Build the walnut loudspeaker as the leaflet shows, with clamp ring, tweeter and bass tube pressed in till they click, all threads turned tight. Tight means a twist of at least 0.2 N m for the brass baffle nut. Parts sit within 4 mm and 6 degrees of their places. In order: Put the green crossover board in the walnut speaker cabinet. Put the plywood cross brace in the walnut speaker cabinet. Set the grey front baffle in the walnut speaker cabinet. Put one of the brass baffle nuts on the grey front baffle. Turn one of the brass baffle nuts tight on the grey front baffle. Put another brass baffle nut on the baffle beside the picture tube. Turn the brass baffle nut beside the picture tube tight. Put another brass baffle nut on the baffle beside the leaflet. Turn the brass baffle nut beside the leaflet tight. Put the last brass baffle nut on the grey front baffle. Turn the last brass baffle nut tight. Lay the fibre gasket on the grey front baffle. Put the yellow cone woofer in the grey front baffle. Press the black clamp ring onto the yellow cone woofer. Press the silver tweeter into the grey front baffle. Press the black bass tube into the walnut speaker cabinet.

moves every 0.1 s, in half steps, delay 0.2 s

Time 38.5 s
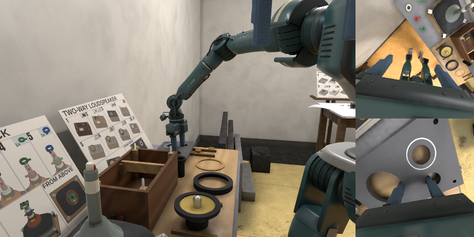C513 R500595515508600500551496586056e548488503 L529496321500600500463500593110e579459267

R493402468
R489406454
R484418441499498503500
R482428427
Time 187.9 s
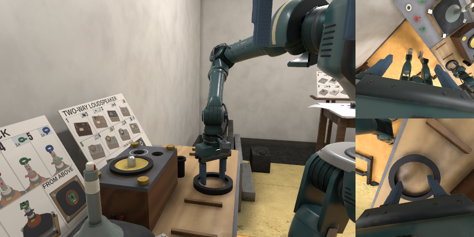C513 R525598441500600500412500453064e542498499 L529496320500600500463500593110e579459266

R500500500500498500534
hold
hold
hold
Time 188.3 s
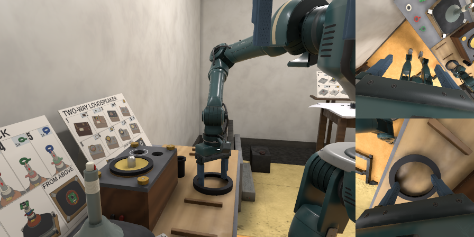C513 R526598441500600500413500451083e542498499 L529496320500600500463500593110e579459266

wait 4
R500480500
R498456501
R495428498
R488408495
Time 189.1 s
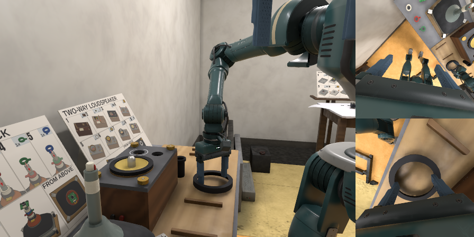C513 R525594441500600500413500451083e543495500 L529496320500600500463500593110e579459266

R480400487
R468400480
R454408474
R439416467500498500500
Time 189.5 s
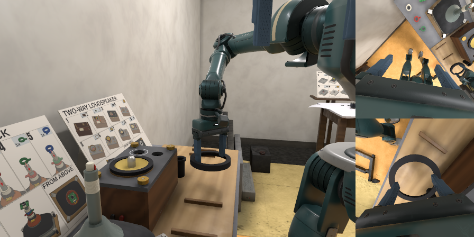C513 R521572439500600500413500451083e546487502 L530496320500600500463500593110e579459266

R429430459
R420440455
R414454451e435534449
R409466447501498502500e431532441
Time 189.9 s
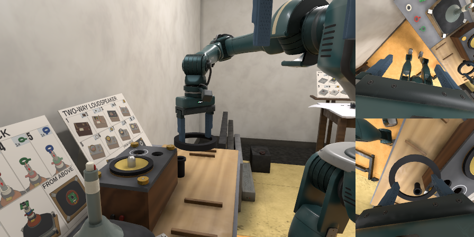C513 R506556430500600500413500451083e538492497 L529496320500600500463500593110e579459266

R406480446e432530433
R405492447e436528429
R405506447e440522423
R407518448e449522423
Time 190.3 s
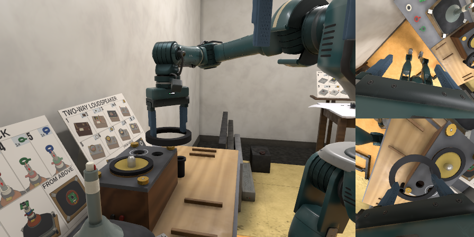C513 R485551419500600501413500450083e523499483 L529496320500600500463500593110e579459266

R421530457
R441540467
R464540482
R485530492
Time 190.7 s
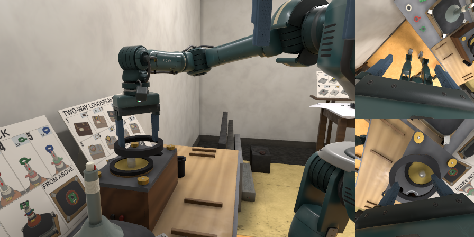C513 R468557409501600501413501450083e514503468 L529496320500600500463500593110e579459266

R495518498
hold
hold
hold
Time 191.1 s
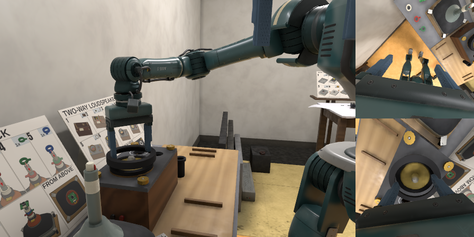C513 R466561408500600501413500450083e514505466 L529496320500600500463500593110e579459266

hold
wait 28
R500510500
R498520501499500498500
R498522501
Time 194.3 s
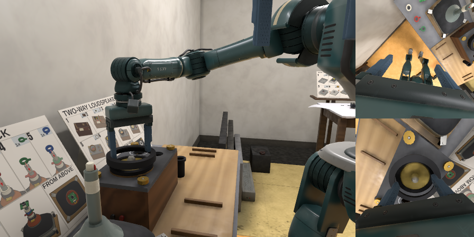C513 R466563408500600501413500450083e514505466 L529496320500600500463500593110e579459266

R500518500
R502516499
R500514500
hold
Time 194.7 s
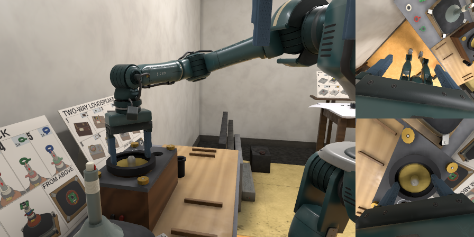C513 R466566408500600500413501450083e514507466 L529496320500600500463500593110e579459266

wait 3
R500510500
R501518502
R501524502
R501532502
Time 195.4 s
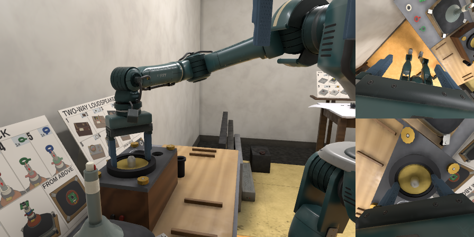C513 R466567408500600500413500450083e514507465 L530496320500600500463500593110e579459266

R500534500
hold
R499534503
R499532503
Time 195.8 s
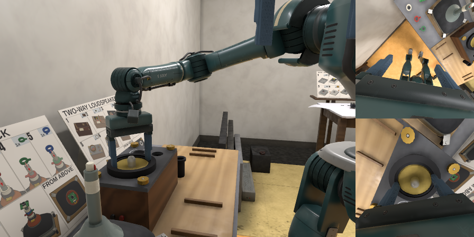C513 R466567408500600500413500450083e514507465 L530496320500600500463500593110e579459266

R501524502
R501516502
R501510502
R501506502
R500504500
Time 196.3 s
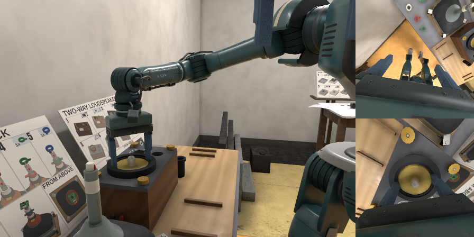C513 R466567408500600500413500450083e514507465 L530496320500600500463500593110e579459266

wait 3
R500502500
R500498500
hold
R500496500
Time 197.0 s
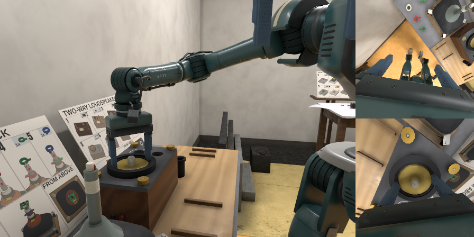C513 R466567408500600500413500450083e514507465 L529496320500600500463500593110e579459266

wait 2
R500494500500498500489
hold
R500496500500500500500
hold
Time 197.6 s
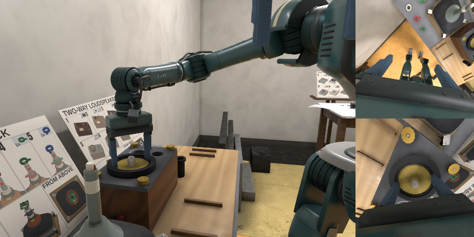C513 R466566408500600500414500449072e514507466 L529496320500600500463500593110e579459266

hold
hold
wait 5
R504478507500502500500
R507456519500508500493
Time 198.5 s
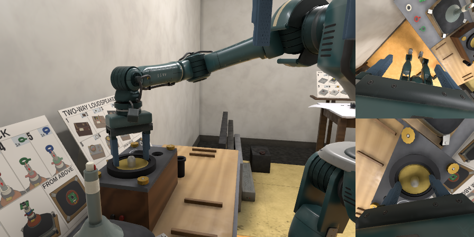C513 R466567408500600500414500450072e514507466 L529496320500600500463500593110e579459266

R511448546500518500500
R517454576500530500500
R522468594500538500500
R524484599499540498500
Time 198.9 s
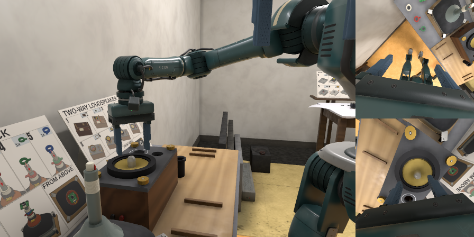C513 R468558415500600500409500459065e518502475 L529496320500600500463500593110e579459266

R524498599499540498500
R524510599499540498500
R525522597502538499500
R524534593502538499500
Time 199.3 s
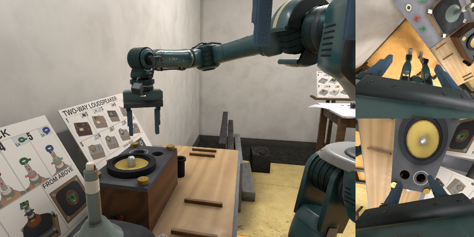C513 R474555437500600500401500488065e530496490 L529496320500600500463500593110e579459266

R521550583499534498500
R517564576500530500500
R514580560500524500500
R510588542500518500500
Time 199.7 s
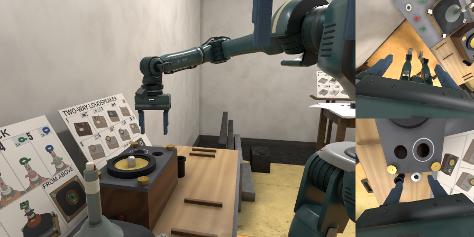C513 R479564457500600500401500516065e540491499 L530496320500600500463500593110e579459266

R504584522500510500500
R500570509500504500500
R501550502
R500530500
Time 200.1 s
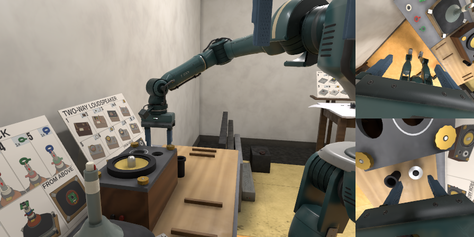C513 R481582465500600500404500527065e540495498 L529496320500600500463500593110e579459266

R500514500
R501504502
hold
hold
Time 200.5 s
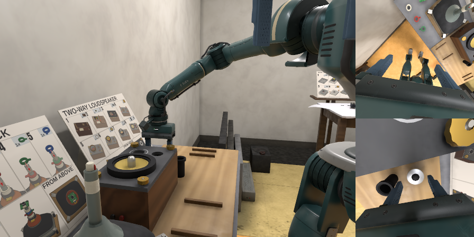C513 R481588466500600500404500527065e539497497 L529496320500600500463500593110e579459266

hold
R498516501
R496530502
R498532501
R500526500
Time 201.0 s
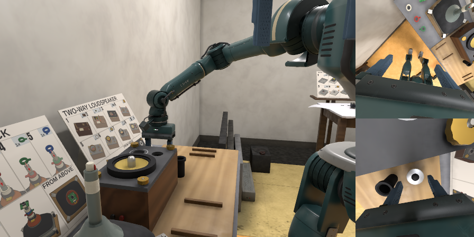C513 R481590466500600500404500527065e538499496 L530496320500600500463500593110e579459266

R499520498
R499514498
R500508500
hold
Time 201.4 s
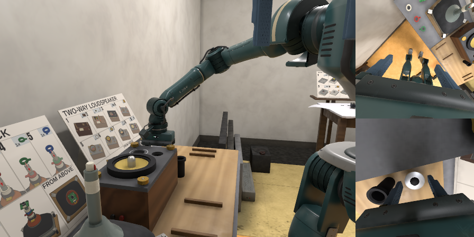C513 R480596466500600500404500527065e537501495 L529496320500600500463500593110e579459266

hold
hold
R500500500500500500460
R500500500500500500460
R500500500500500500460
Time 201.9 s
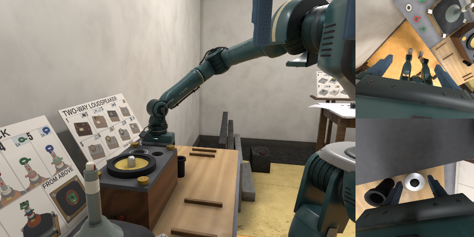C513 R480596466500600500404500527065e537502494 L529496320500600500463500593110e579459266

R500500500500500500460
R500500500500500500490
R500500500500500500490
R500500500500500500490
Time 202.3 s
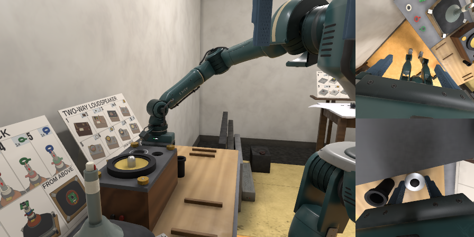C513 R480596466500600500404500527051e537502495 L529496320500600500463500593110e579459266

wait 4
R500480500
R500458500
R499430498
R497408495
R494396487
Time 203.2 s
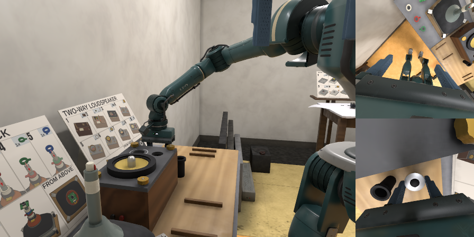C513 R480588466500600500404500527051e539497497 L529496320500600500463500593110e579459266

R489396478
R482402464502498499500
R475414450
R467444429500498500500e458516469
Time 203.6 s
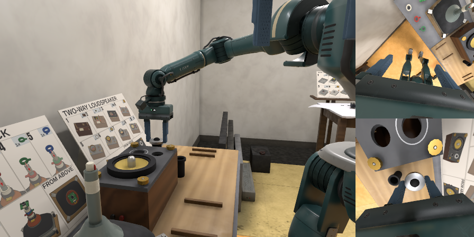C513 R477563459500600501404500526051e540492498 L530496320500600500463500593110e579459266

R460472415500498500500e444524454
R461500421
R468518435
R479522457501498502500
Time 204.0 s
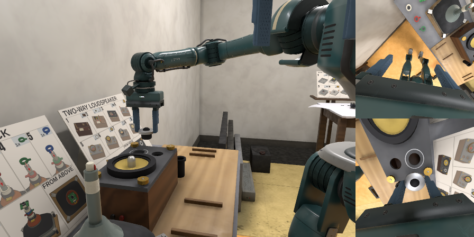C513 R470558444500600501403500526051e529497489 L529496320500600500463500593110e579459266

R488516475
R494508487
hold
hold
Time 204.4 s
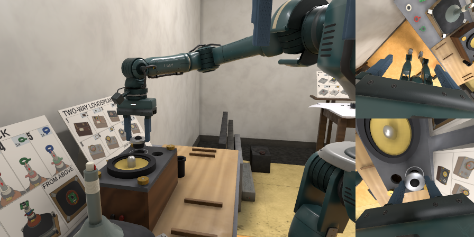C513 R466562438500600501403499525051e525500484 L529496320500600500463500593110e579459266

hold
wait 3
R501512502
R503526501
R503530501
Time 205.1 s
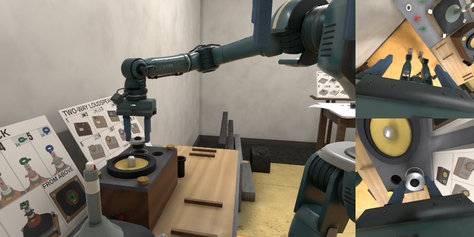C513 R466563438500600501403499525051e525500484 L529496320500600500463500593110e579459266

R500526500
R500522500
R500520500
R500512500
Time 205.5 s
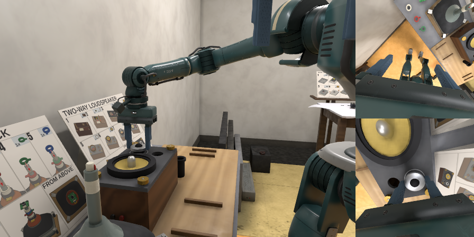C513 R467569438500600501403499525051e525502484 L529496320500600500463500593110e579459266

hold
hold
R500508500
R500514500
R500520500
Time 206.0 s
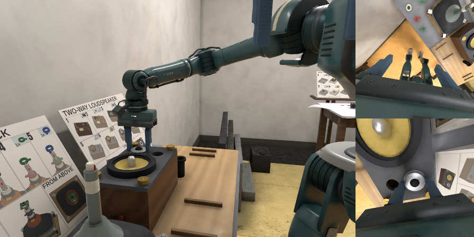C513 R467570438500600501403499525051e525503483 L530496320500600500463500593110e579459266

R500526500499500498500
R500528500
R500528500
R500528500500500500500
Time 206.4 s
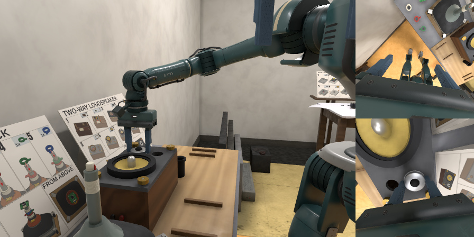C513 R467570438500600501403499525051e525503483 L530496320500600500463500593110e579459266

R500526500
R500520500
R500512500
R500508500
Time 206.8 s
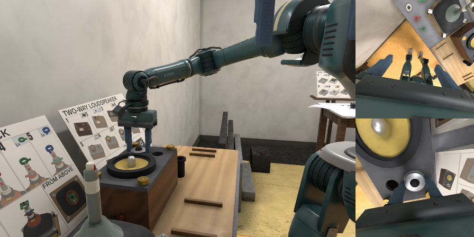C513 R467570438499600501403499525051e525503483 L530496320500600500463500593110e579459266

R500504500
hold
R500502500
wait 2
R500500500
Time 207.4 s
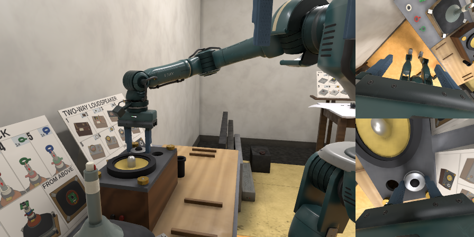C513 R467570438499600501403499525051e525503484 L529496320500600500463500593110e579459266

R500498500
R500496500
R500494500
hold
hold
R500494500501500497510
R500494500499500498509
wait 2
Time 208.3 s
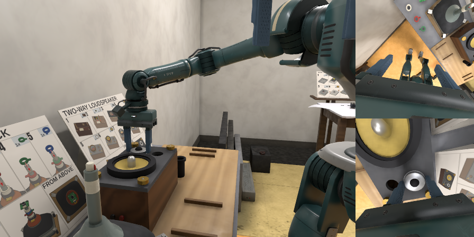C513 R466569438499600500403499525060e525503484 L529496320500600500463500593110e579458266

R500504500502500499500
hold
hold
hold
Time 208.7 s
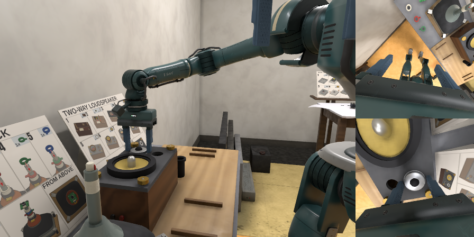C513 R467570438500600501403500525060e525503483 L529496320500600500463500593110e579459266

R503476501
R506452504500496500497
R528446522500480500500
R554454538500464500500
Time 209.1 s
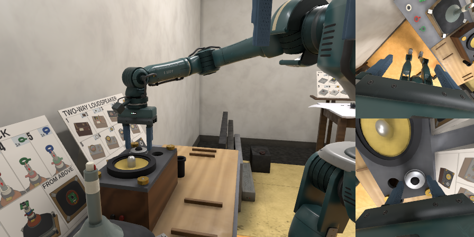C513 R468563439500600501402499522057e525501485 L529496320500600500463500593110e579459266

R571478550500452500500
R579504557499446498500
R581524556499446498500
R577538551497450499500
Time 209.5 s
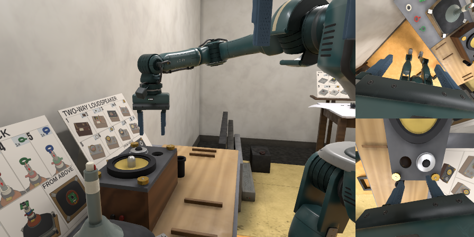C513 R481559448499600501400499490057e538492497 L530496320500600500463500593110e579459266

R569552549499454498500
R558560541500460500500
R537564526500474500500
R518562514500488500500
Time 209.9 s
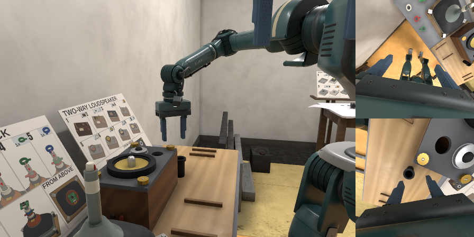C513 R498572460500600500411500454057e548484503 L529496320500600500463500593110e579459266

R504548505
R501530502
R500514500
hold
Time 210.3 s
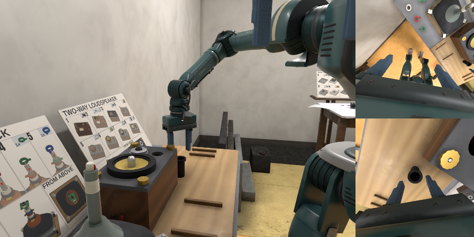C513 R499580461500600500413500451057e547486503 L529496320500600500463500593110e579459266

hold
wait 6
R499512498
R498524496
R498524496
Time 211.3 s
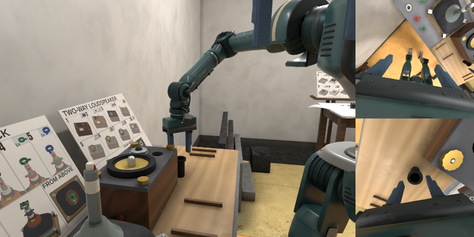C513 R499581461500600500413500451057e547487503 L529496320500600500463500593110e579459266

R499518498
hold
hold
R500500500
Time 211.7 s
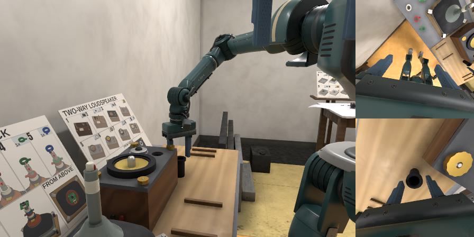C513 R499586460500600500413500451057e545489502 L529496320500600500463500593110e579459266

hold
R500500500500500500460
R500500500500500500460
R500500500500500500460
R500500500500500500460
R500500500500500500490
